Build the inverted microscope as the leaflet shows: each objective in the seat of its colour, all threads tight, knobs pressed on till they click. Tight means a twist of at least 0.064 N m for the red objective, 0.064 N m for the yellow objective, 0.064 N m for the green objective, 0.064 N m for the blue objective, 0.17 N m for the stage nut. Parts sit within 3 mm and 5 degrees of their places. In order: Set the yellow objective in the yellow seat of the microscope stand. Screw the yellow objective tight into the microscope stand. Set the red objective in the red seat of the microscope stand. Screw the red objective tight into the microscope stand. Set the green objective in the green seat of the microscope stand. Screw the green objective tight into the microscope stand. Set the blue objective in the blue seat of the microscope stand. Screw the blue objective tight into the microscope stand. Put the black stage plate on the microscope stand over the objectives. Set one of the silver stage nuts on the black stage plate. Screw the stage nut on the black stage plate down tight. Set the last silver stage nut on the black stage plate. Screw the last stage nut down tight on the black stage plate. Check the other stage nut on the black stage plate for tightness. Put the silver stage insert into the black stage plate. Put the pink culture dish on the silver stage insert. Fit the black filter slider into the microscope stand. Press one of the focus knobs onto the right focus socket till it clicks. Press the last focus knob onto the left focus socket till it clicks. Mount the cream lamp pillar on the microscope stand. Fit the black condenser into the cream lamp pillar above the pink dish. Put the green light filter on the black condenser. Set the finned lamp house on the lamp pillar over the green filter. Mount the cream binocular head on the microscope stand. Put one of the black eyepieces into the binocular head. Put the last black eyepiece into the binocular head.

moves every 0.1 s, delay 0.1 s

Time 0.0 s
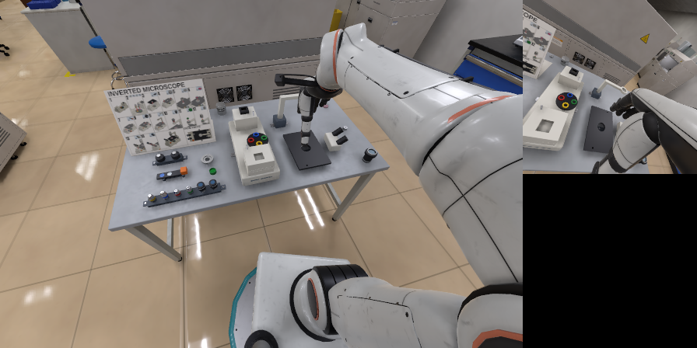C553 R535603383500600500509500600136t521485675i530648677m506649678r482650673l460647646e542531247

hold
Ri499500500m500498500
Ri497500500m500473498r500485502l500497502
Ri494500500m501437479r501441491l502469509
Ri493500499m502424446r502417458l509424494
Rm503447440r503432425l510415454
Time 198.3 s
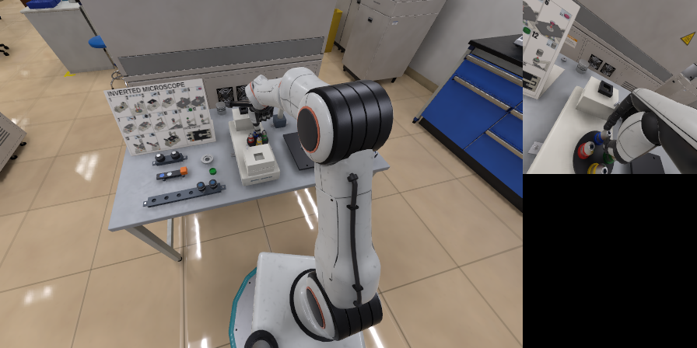C553 R495650433500600500501500600005t515547676i524585678m510563599r486559587l469557579e527544310

Rt507502500i498496499
Rt504499499i499500499
Rt504496500i500504500
Rt503496500
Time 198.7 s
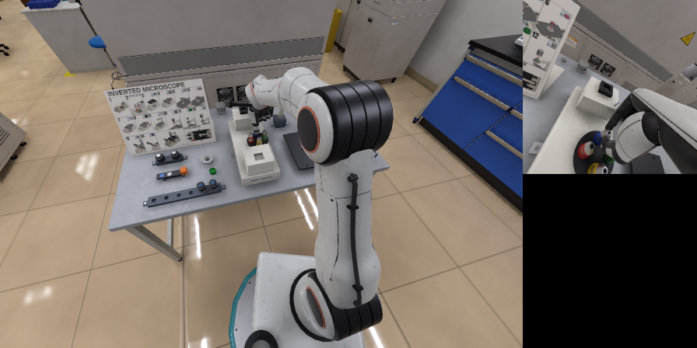C553 R494650433499600500501500600010t520544676i522586678m510563599r486559587l469557579e527544310

Ri500503500
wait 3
Rt500501500m500499502r500500501
Ri499501500m499498506r500498505l501498504
Rr500497505
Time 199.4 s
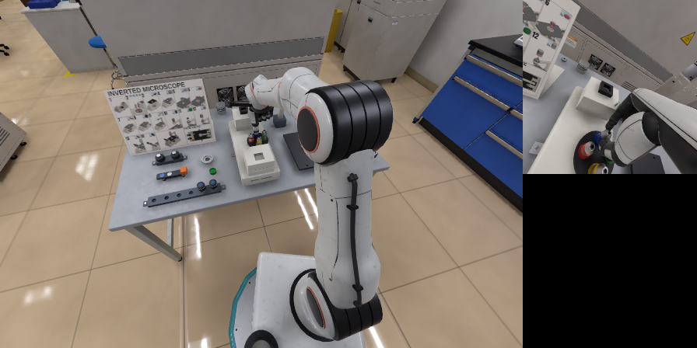C553 R494649433499600500501500600013t522542676i523589678m510563600r486559588l469557579e527544310

R501499499500498500500i499501500m499500503r500498504l501498504
R501499499500491500500m500501502r500500502l500500502
R501499499500485500500
R501499499500482501500m500500501
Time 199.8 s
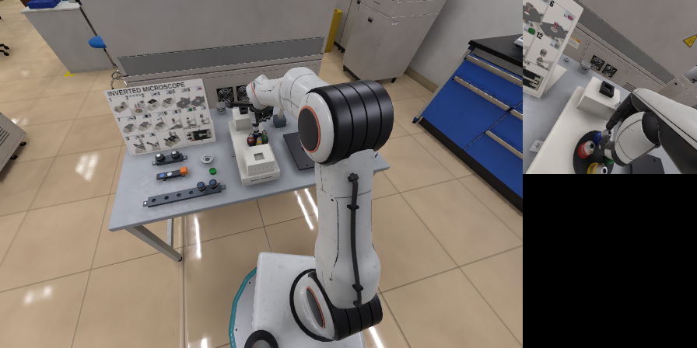C553 R494650433500600500492500600013t522542676i522591678m509562605r486557593l470555584e529544310

R501499500500484501500
R501498500501491501500
hold
hold
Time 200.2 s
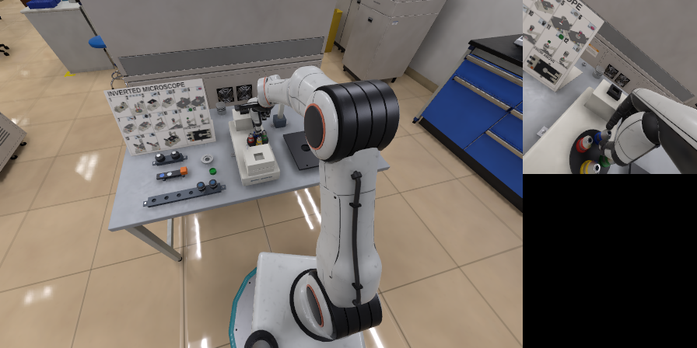C553 R494650433500600500474500597013t522542676i522591678m509562605r486557594l470556584e530544311

Rt500503500i500496500
Rt500504500i501495500
Rt500504500i501495500
Rt500499500i501495500
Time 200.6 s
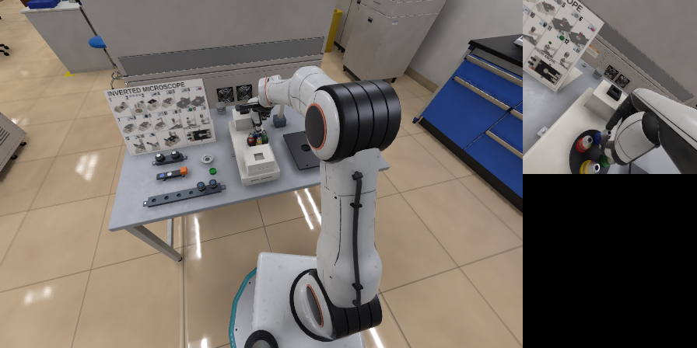C553 R494649433499600500474500597008t522544677i522587678m509562605r486557594l470556584e530544311

Rt500501500i500499500
Rt500508498i500493498m500500498r499500498l500500499
Rt501515496i501487496m500499495r500500496l501500496
Rt501518494i502484494r500500496l501501496
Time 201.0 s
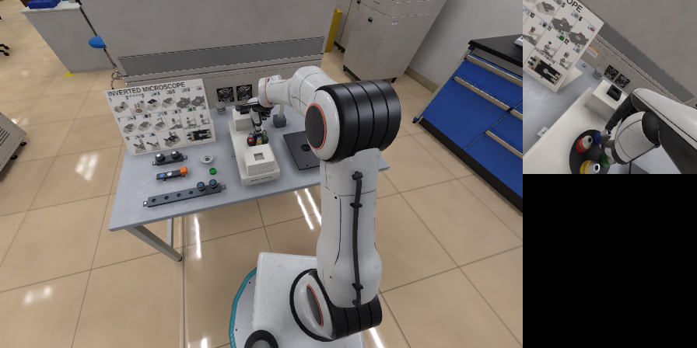C553 R494650433499600500474500597006t521546676i522585678m509562603r486557592l470556583e530544311

Rt502517495m500500495r500500496l501501496
Rt502518495i503483494m500500495r500500496l501501496
Rr500500496
Rm500500496r500501496l500501497
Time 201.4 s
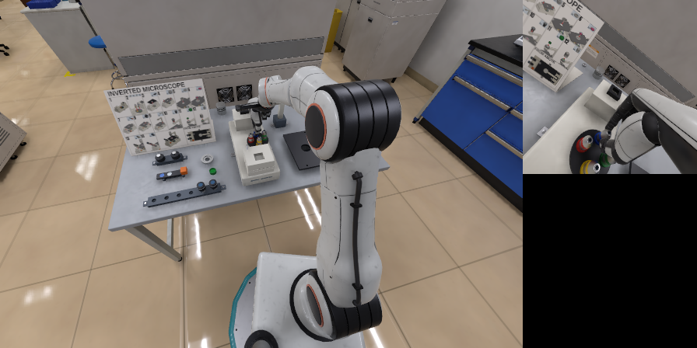C553 R494650433499600500474500597005t522546676i522584678m509562597r486557586l470557577e530544311

Rm500500496r500501496l500501497
R501499499500501500500
R501499499500504500500m500500496r499501497l500501497
R500499499500507500500
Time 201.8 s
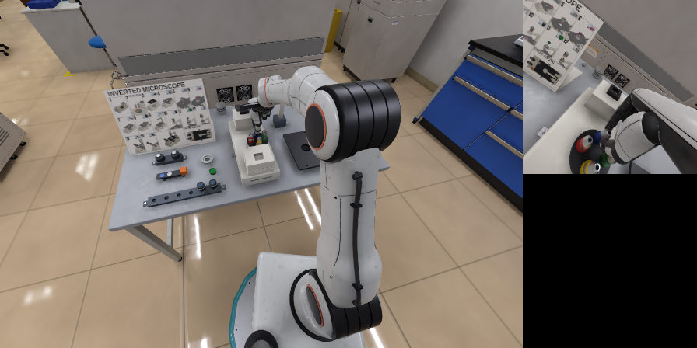C553 R494650433499600500477500597005t521546676i523584678m509562593r486558582l470558574e530544310

R500499499500509500500m500501497r499502498l500501498
R501499499500509500500
R501499499500509500500m500502498r500502499
R500499499500509500500t504514496i502487496r500502499
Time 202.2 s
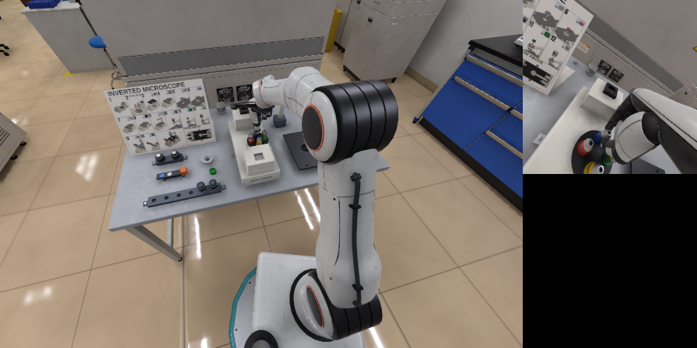C553 R494650433499600500490500600006t519546676i523584678m509563590r486560580l469559572e529544310

R501499499500510499500t504509498i501492498r500502498
R501499499500510499500t505508498i500493498
R500499499500509500500t505509498i500492498
R500499499500509500500r499500500
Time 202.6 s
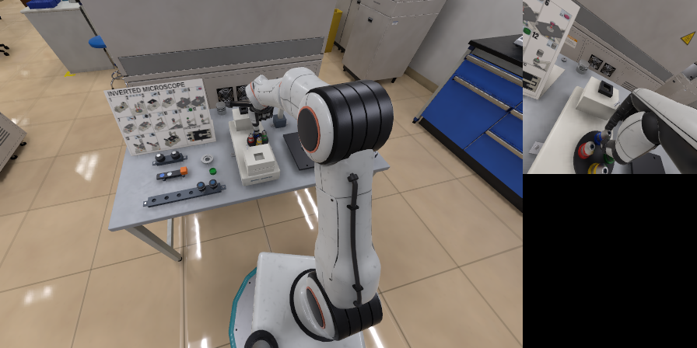C553 R494650433499600500504500600007t519546676i522585678m509564589r486561579l469559572e527544310

R500499499500509499500t506511497i502490497
R500499499500509499500t506513497i502488496
R500499498500509500500t507515496i502486496
R500499498500509500500t507517495i502485495
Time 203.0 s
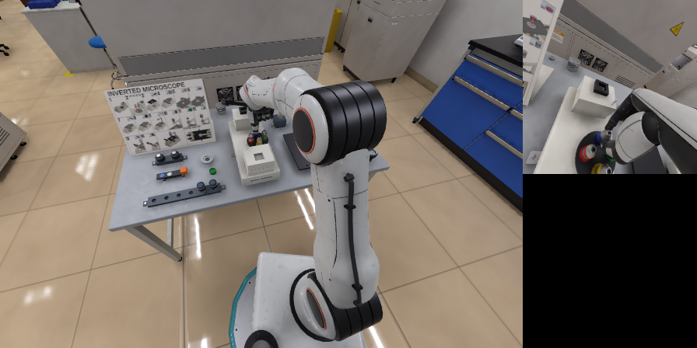C553 R494650433499600500518500598006t519546676i523584678m509564589r485561579l469559572e525545310

R500499499500507500500t507518495i502484495
R500499499500504499500
R500499499500503499500
R500499499500503500500t508518495
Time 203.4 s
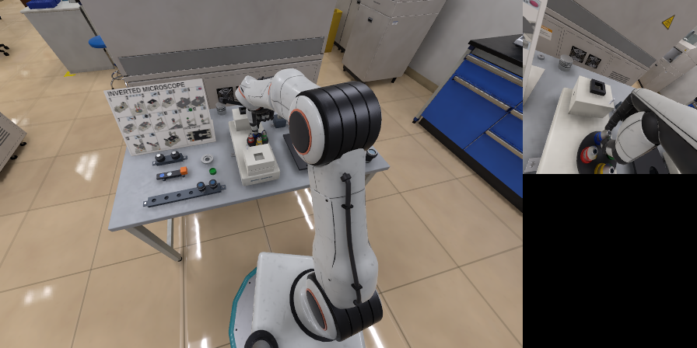C553 R495650433500600500525500597006t519547676i523584678m509564589r485561579l469559572e524545310

R500499499500503500500
R500499499500503500500
R500499499500503500500
R501499499500499500500
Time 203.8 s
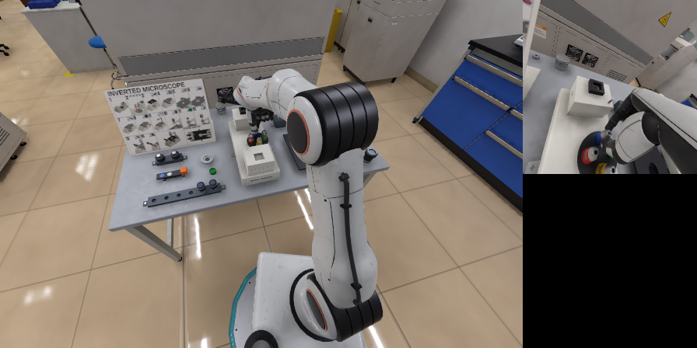C553 R495649433499600501529500596006t519546676i523584678m509564589r485561579l469559572e524545311

hold
hold
hold
R500499499500501500500
Rt507513496i501488496
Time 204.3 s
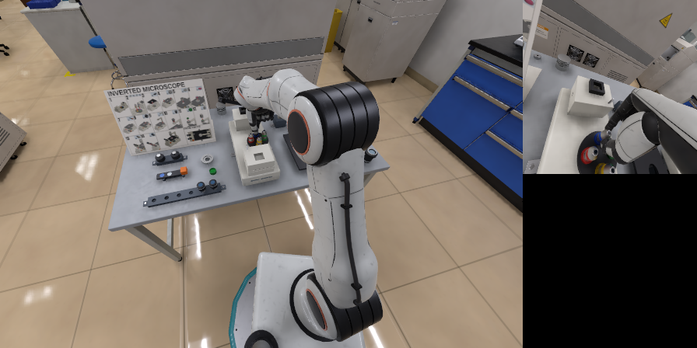C553 R495650433500600501527500596006t519546676i523584678m509564589r485561579l469559572e524545310

Rt502505499i500496499l500500501
Rt500499500i500501500l500500501
R501499499t500499500i500501500l501500500
R501499499t501498500i500502500l501500500
Rt501498500i500502500
Rt501495500i499506500m500499502r500499502l500499502
Rt501496500m500500503r500500505l500500504
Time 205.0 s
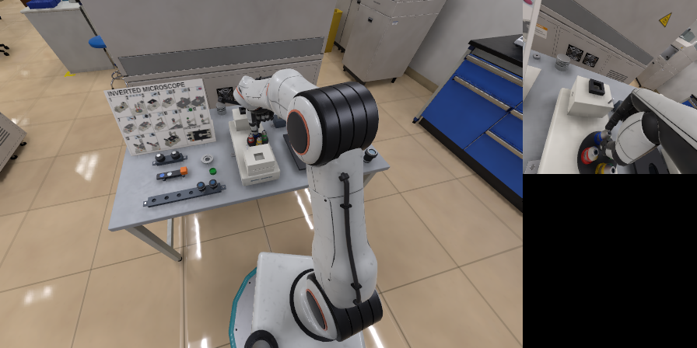C553 R495649433500600501528500596011t519543676i522587678m509564589r485561580l469559572e524545311

Rt502498500m500498510r500499506l500499505
Rm500499506r501495506l502497508
R501497499m499499509r501496506
R501491499m499500508r500499507l501500503
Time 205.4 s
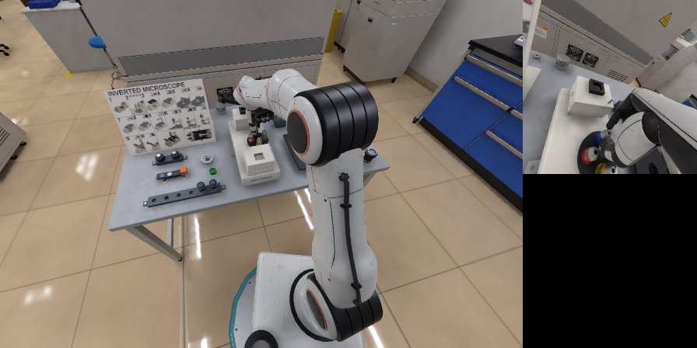C553 R495649433500600500528500596016t521540676i521593678m509562598r486556588l470556581e524545310

R501483499l500500503
R501476499r500500503
R501473499m500500502r500500501
R500476499
